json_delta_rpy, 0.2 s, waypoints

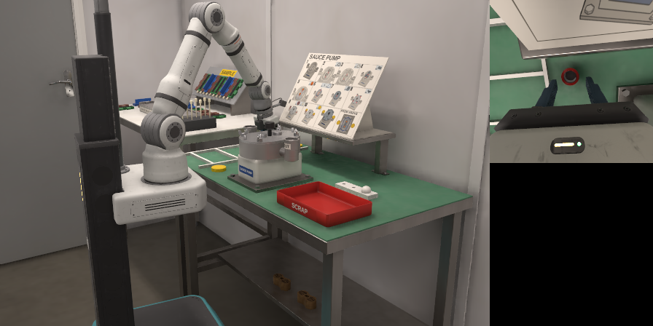R 540 190 69, 24 3 -97, 14 -99 0, 54. Base. Camera -307 -1525 529, 38 89 -27, 92 -40 -2

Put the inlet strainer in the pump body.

{"arm": {"position": {"x": 4.4, "y": 4.1, "z": -5.8}, "rotation": {"roll": 0.2, "pitch": -0.2, "yaw": 0.0}}, "base": {"forward": 0.2, "left": 0.0, "turn_left": 0.0}}
